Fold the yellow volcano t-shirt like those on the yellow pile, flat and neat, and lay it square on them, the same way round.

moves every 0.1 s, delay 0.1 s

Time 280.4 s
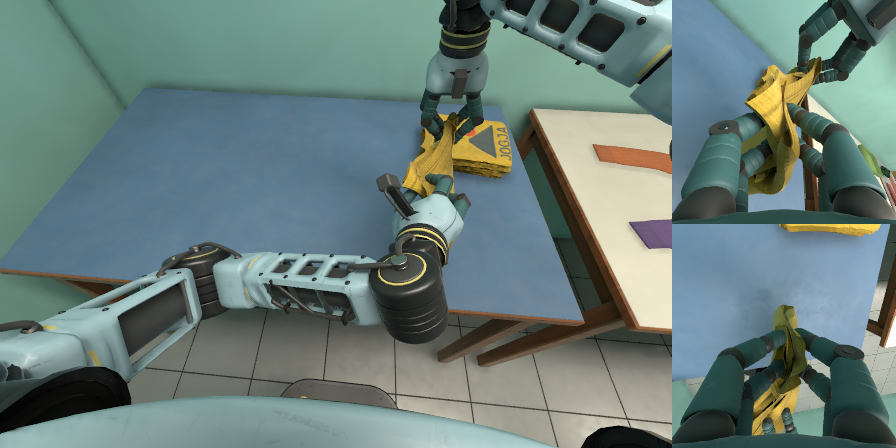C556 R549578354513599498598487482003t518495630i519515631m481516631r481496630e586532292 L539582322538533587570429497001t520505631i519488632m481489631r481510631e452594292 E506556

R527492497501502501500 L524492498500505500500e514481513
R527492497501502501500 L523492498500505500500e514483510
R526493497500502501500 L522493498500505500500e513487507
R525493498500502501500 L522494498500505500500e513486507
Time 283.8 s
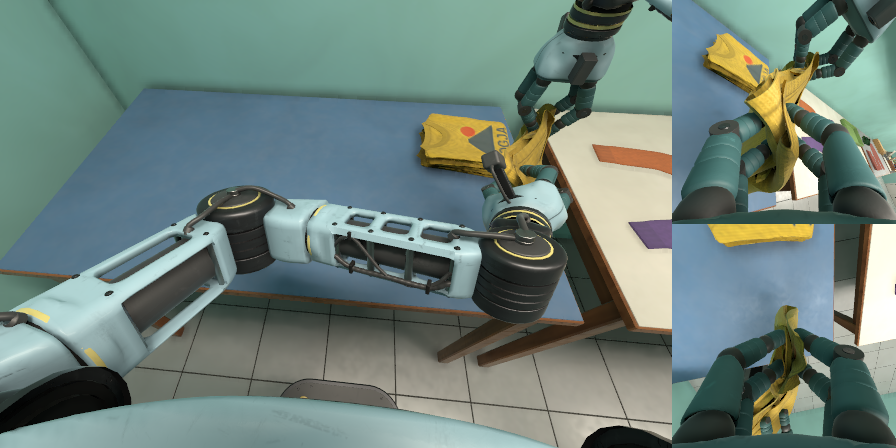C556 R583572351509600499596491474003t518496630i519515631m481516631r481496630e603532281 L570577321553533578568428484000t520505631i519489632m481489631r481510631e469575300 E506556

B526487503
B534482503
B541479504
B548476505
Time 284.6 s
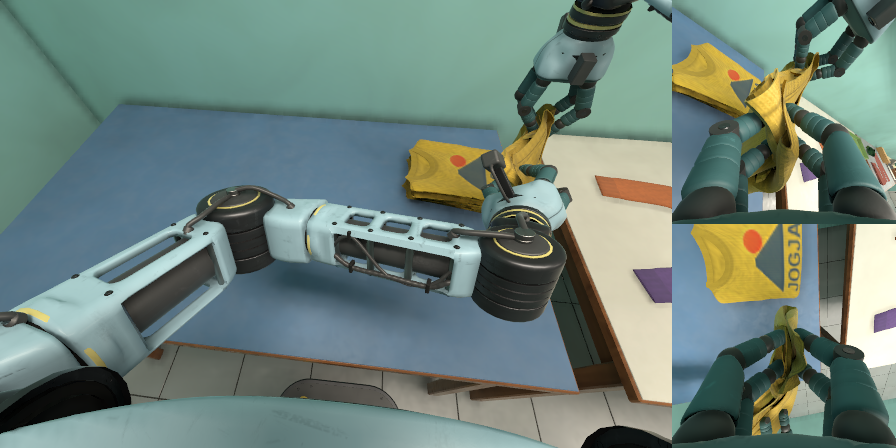C556 R583572351509600499596491475003t518495630i519515631m481516631r481496630e603532281 L570577321553533578568428484000t520505631i519489632m481489631r481510631e469575299 E506556

B555472506
R498498498 B552473505
B547476505
B542479504
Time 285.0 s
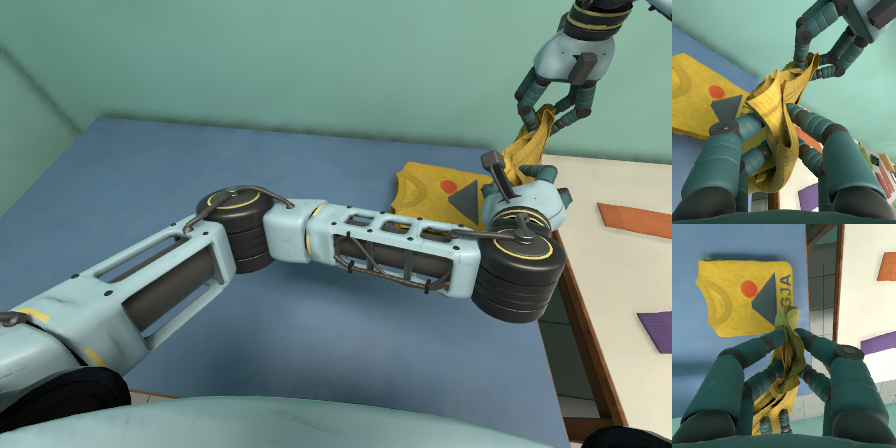C556 R583572351509600498596491475003t518495630i519515631m481516631r481496630e601532277 L569577320553533578568428484000t520505631i519489632m481489631r481510631e467575296 E506556

B535483504
B526486503
B517491502
B508495501
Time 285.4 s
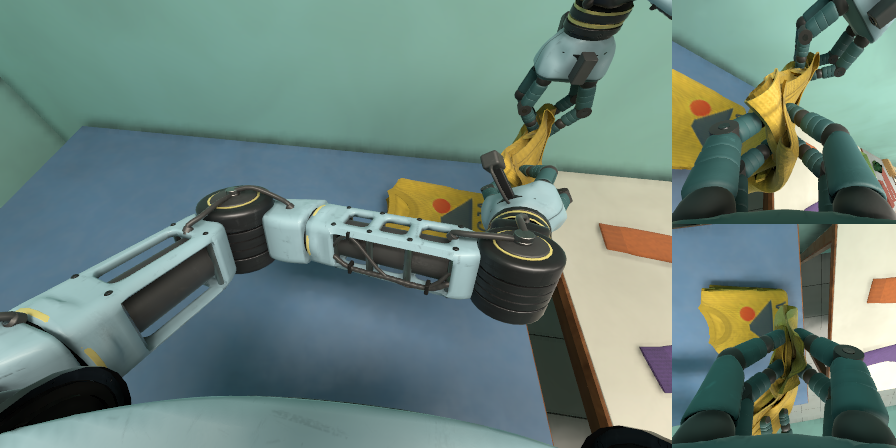C556 R582572350509600498596491474003t518495630i519515631m481516631r481496630e602531279 L569577320553533578568428484000t520505631i519489632m481489631r481510631e468574298 E506556

hold
hold
hold
hold
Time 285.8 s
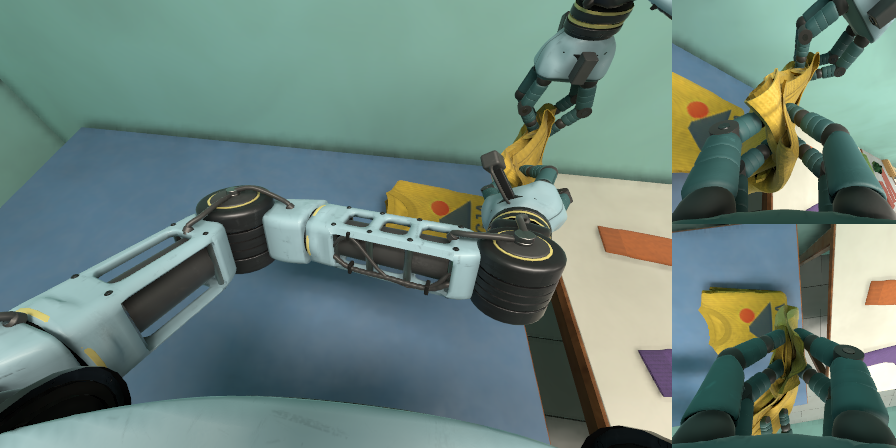C556 R583572351509600499596491475003t518495630i519515631m481516631r481496630e603532281 L569577320553533578568428484000t520505631i519489632m481489631r481510631e469575300 E506556

hold
hold
hold
hold
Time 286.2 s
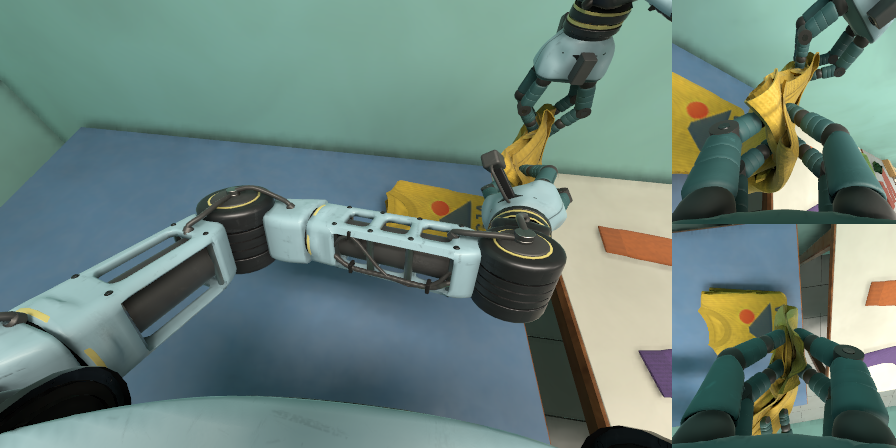C556 R583572351509600498596491474003t518495630i519515631m481516631r481496630e602532280 L569577320553533578568428484000t520505631i519489632m481489631r481510631e469575299 E506556

hold
hold
hold
hold
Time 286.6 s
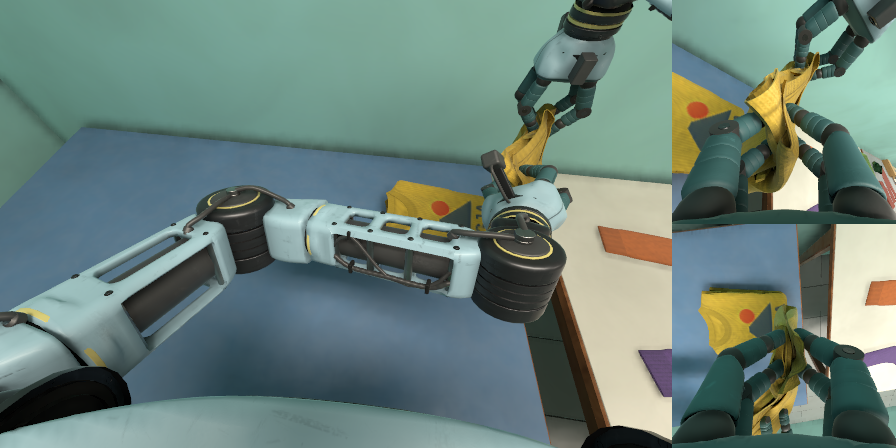C556 R583572351509600498596491474003t518495630i519515631m481516631r481496630e603532281 L569577320553533578568428484000t520505631i519489632m481489631r481510631e469575299 E506556

R499500499 L499500499
L499501499
R499501500 L499503500
R499502500 L499504500
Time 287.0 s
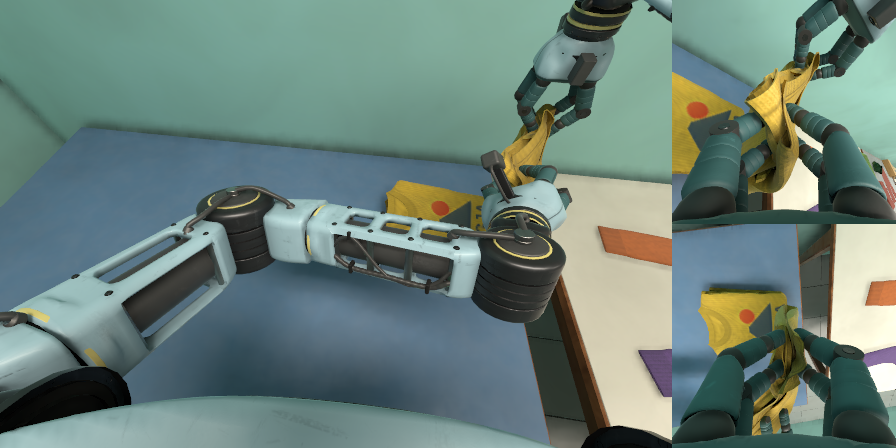C556 R583573351509600499596491474003t518495630i519515631m481516631r481496630e603532281 L570577320553533578568428484000t520505631i519489632m481489631r481510631e469575299 E506556

R499502501 L499505501
R499503501 L499505501500499500500
R499503501 L499506501
R499503501 L499506501
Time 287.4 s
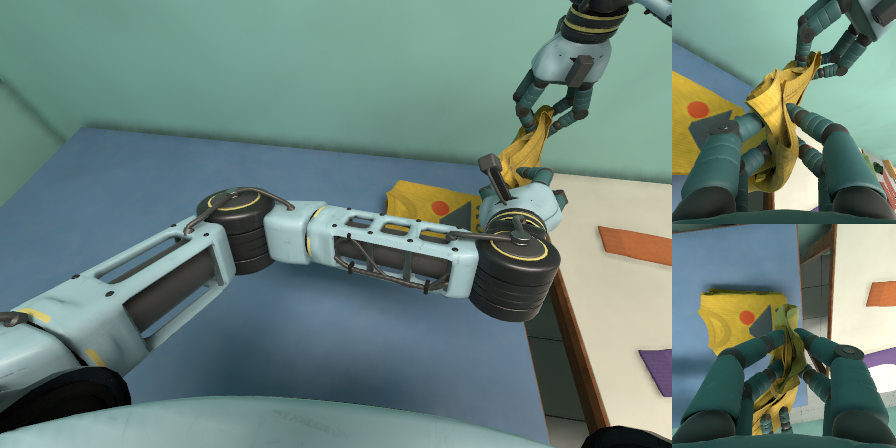C556 R583574352509600499596491474003t518495630i519515631m481516631r481496630e602532281 L570579321552533579568428485000t520505631i519489632m481489631r481510631e469575299 E506556

R499503501 L499507501
R499503501500499500500 L499507502
R499504502 L499507502
R500504502 L499507501500499500500
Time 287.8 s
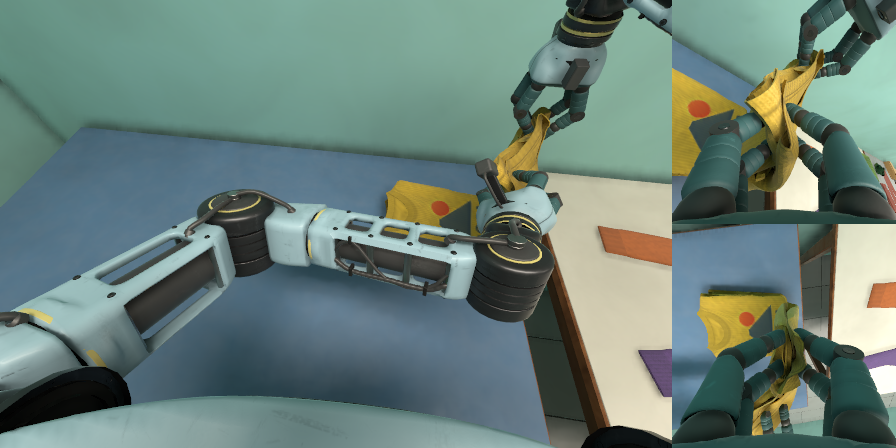C556 R583575353509600498596491475003t518495630i519515631m481516631r481496630e602533282 L570582322552533579568428485000t520505631i519489632m481489631r481510631e468576298 E506556

R500503502 L499506501
R500503501 L500506500
R499502501 L500505500
R499502500 L499505500
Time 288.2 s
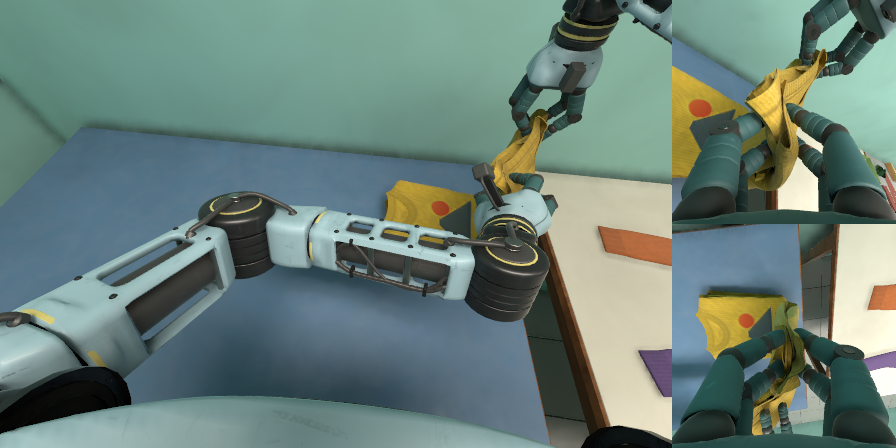C556 R583577353509600498596491475003t518495630i519515631m481516631r481496630e601533282 L570584323551533579568428486000t520505631i519489632m481489631r481510631e468577298 E506556

R499501500 L499504500
R499501500 L498503500
hold
hold
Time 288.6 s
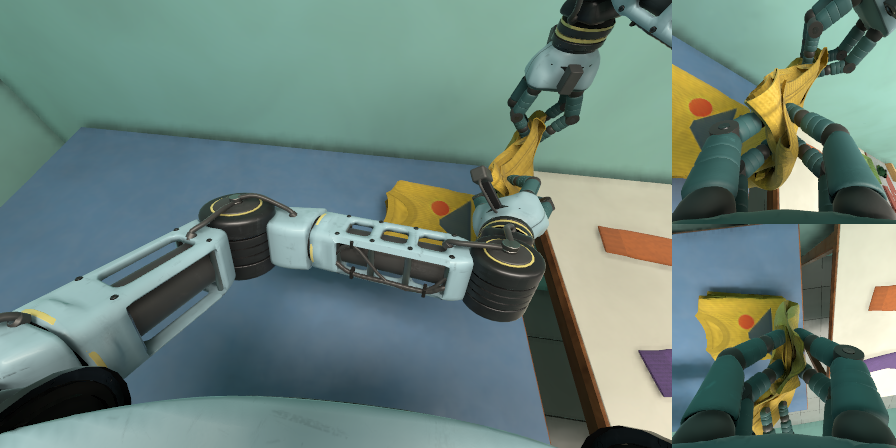C556 R583577354509600499596491475003t518495630i519515631m481516631r481496630e601534282 L570585323551533579568428486000t520505631i519489632m481489631r481510631e468577298 E506556

hold
R499500499499500500500 L499501499500499501500
R498502500 L498503500
R498505500 L498506500
R498507501500500499500 L497507500
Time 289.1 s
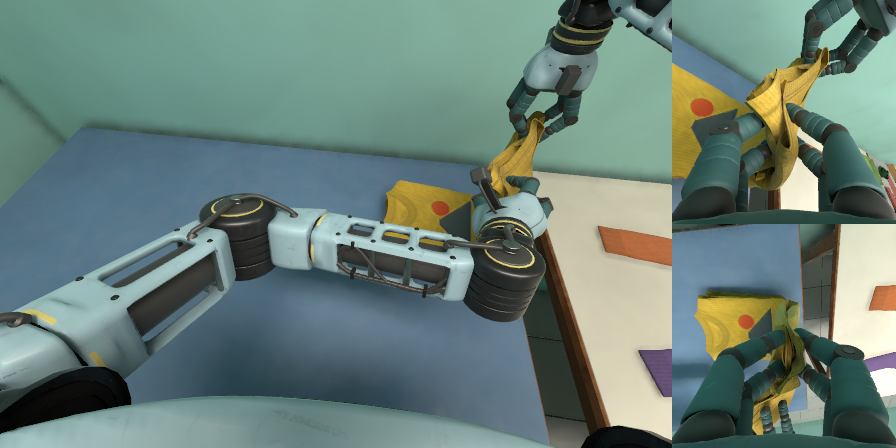C556 R583578354509600498596491475003t518495630i519515631m481516631r481496630e601534283 L570586324551533580569429486000t520505631i519489632m481489631r481510631e468577298 E506556

R497508501500500498500 L497509500501499500500
R497509501 L497510501
R496510501500500498500 L496511501500498500500
R495511502500500498500 L495511502
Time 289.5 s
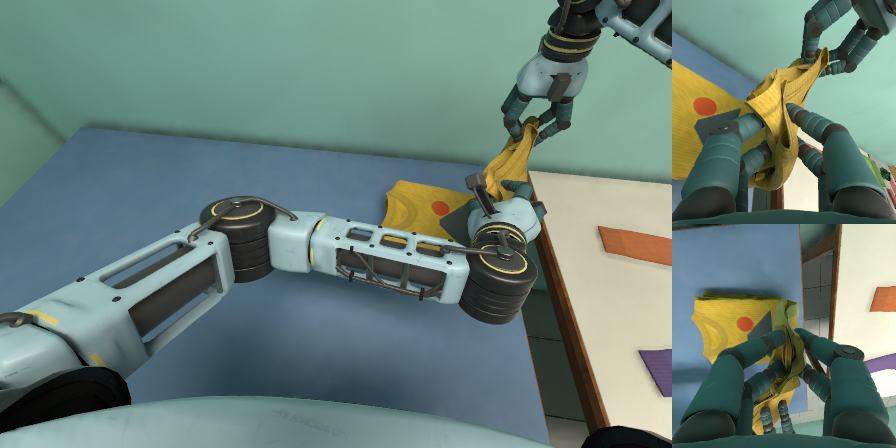C556 R583582355511599497596489475003t518496630i519515631m481516631r481496630e600535283 L570590324550533580569429486000t520505631i519489632m481489631r481510631e468579297 E506556

R494512502499500498500 L494511501500498500500
R493513502499500497500 L493512501500498500500
R492513502499500497500 L493512501499498499500
R491513502500500496500 L492512501498497499500
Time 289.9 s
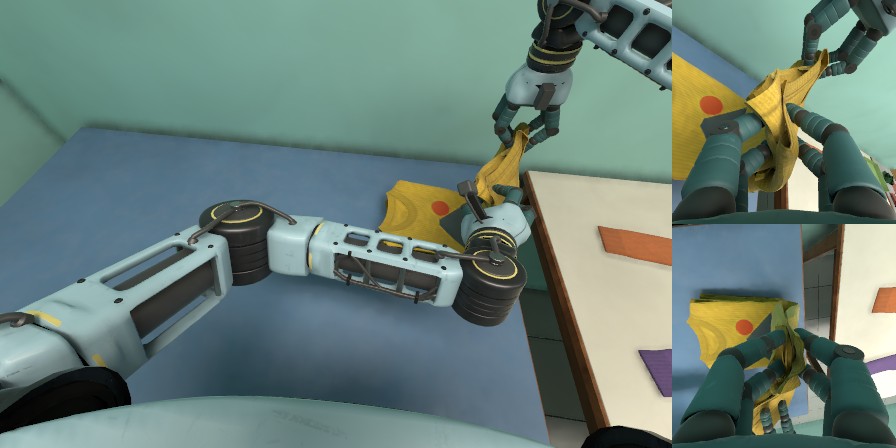C556 R581586356514599496596486476003t518496630i519515631m481516631r481496630e598537285 L568594325548533581569428488000t520505631i519489632m481489631r481510631e467580297 E506556

R489513502500500496500 L491512501498497498500
R487513502500500496500 L489512501498496498500
R486513502500500496500 L488512502498497498500
R485514503500500496500 L487512502498496498500
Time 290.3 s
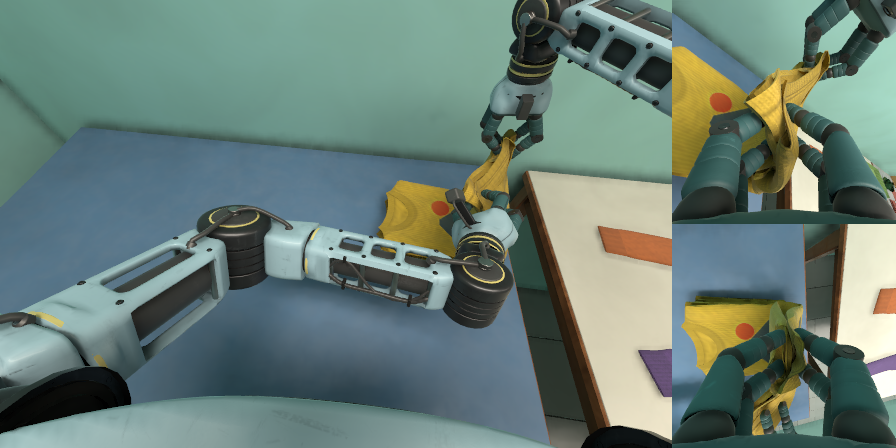C556 R577591357518598496595481476003t518496630i519515631m481516631r481496630e596538287 L565598326546534582567426493000t520505631i519489632m481489631r481510631e465582296 E506556

R484513503500499496500 L486511502498497498500
R482513503500499496500 L486511502498496498500
R481512503500500496500 L485510502498497498500
R481511503500500496500 L485509502498497499500
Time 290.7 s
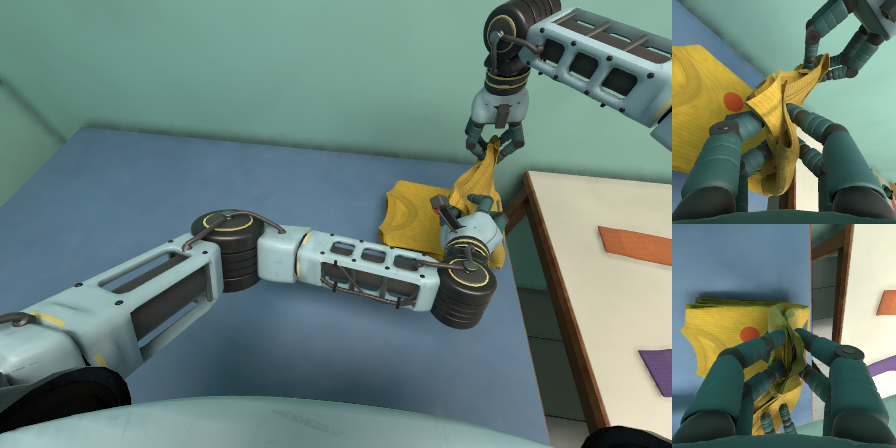C556 R572595358523597496594477476003t518496630i519515631m481516631r481496630e591540290 L561602327544535583566425497000t520505631i519488632m481489631r481510631e462585296 E506556

R482510502500500496500 L485508501498497499500
R481509502500500496500 L485507501498497499500
R482509502500500496500 L485507501498497498500
R483508502500500497500 L486506501498497498500
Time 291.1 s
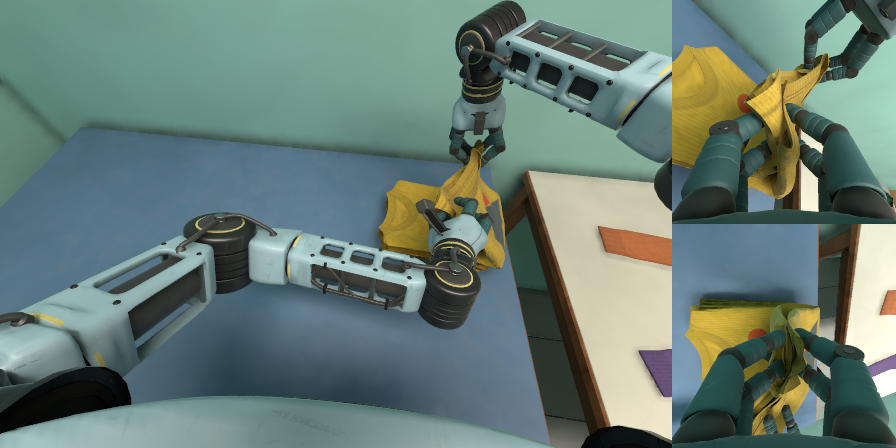C556 R567599359527596496593473476003t518496630i519515631m481516631r481496630e586541293 L557605328542536583564424501000t520505631i519488632m481489631r481510631e458586296 E506556

R484507501500500497500 L487505502498497499500t499470479i500544466m500540469r500459467
R485506501 L488504501t499475484i500538474m500534477r500465475
R487504501500500498500 L489503500499498499500t499480488i500531482m500527484r500472483
R489503501 L491503500499498499500t499483491i500526486m500523488r500476487
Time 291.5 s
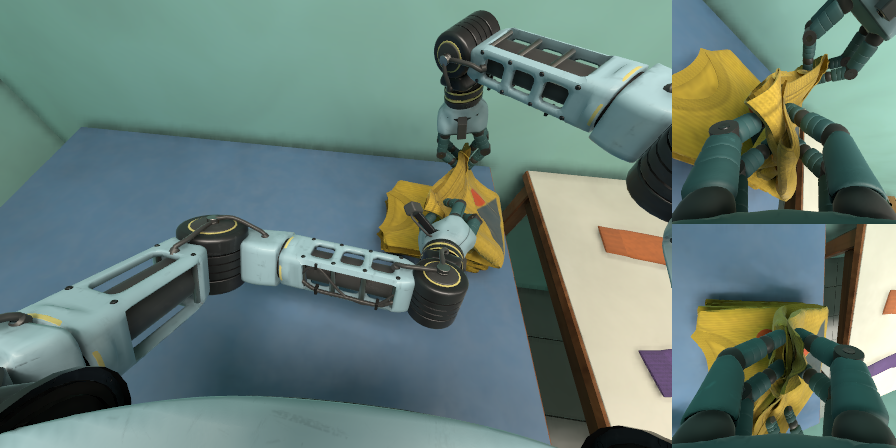C556 R562601360530595496592470476003t518496630i519515631m481517631r481496630e582542295 L553607329540537584564423504001t520505631i519488632m481489631r481510631e455587297 E506556

R493502500 L494501500
R496501499501500499500
hold
hold
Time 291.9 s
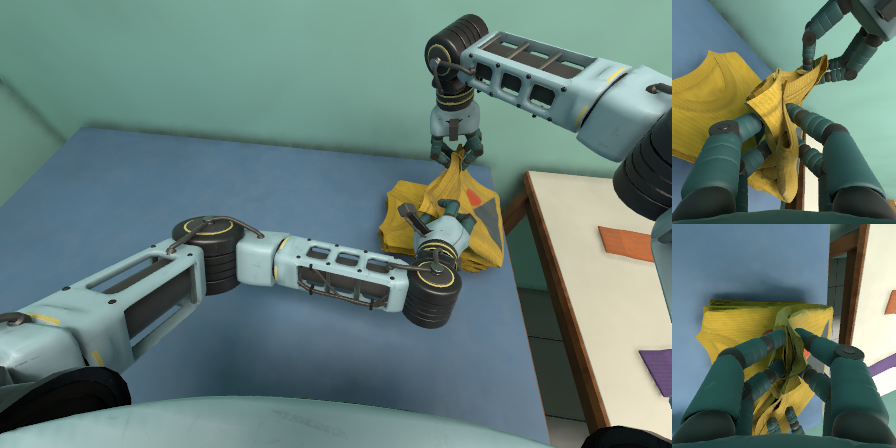C556 R561602360531595496592469476003t518496630i519515631m481517631r481496630e581542295 L551607329539537584563422505001t520506631i519488632m481488631r481510631e455588296 E506556

hold
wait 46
R497501499 L497501499499500499500
R495503500500500499500 L496503499498499498500
R492505500 L494505500498499497500
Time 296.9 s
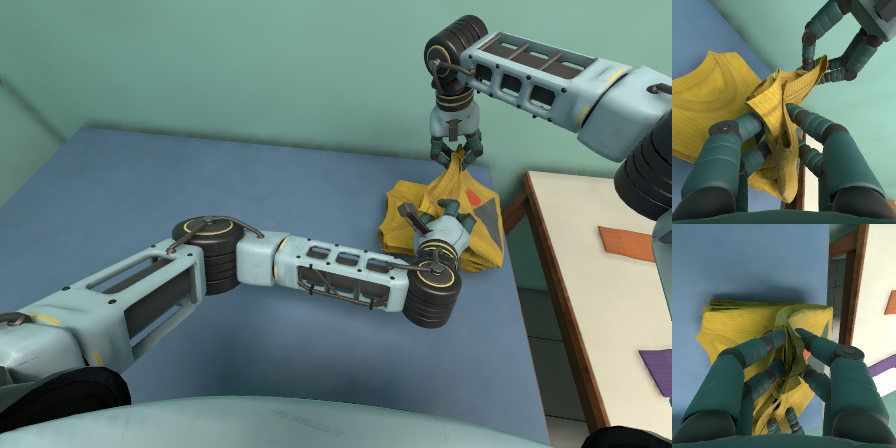C556 R560602360531595496592469476003t518496630i519515631m481517631r481496630e580543296 L551607329539537584563422505001t520506631i519488632m481488631r481510631e454588296 E506556

R491507501 L492506500497498497500
R489509501501499498500 L491507501497498496500
R489510501 L491507501496497495500
R488511501501499498500 L490508501495497494500
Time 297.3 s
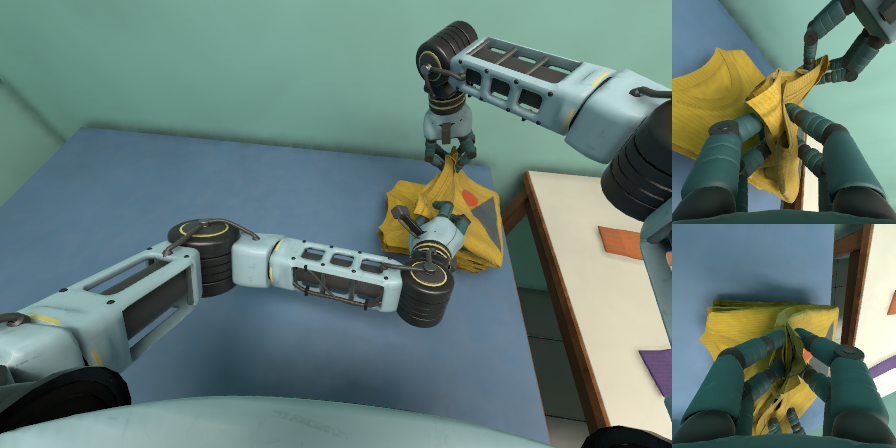C556 R558605361532595497592468477003t518496630i519515631m481517631r481496630e577544297 L549609329539539583559420509001t520506631i519488632m481488631r481510631e452589296 E506556

R488511501501500498500 L489509501495496494500
R487513501501500498500 L489510501495496494500
R487513501501500498500 L489511501494496493500
R486514501501499498500 L489511501494496493500
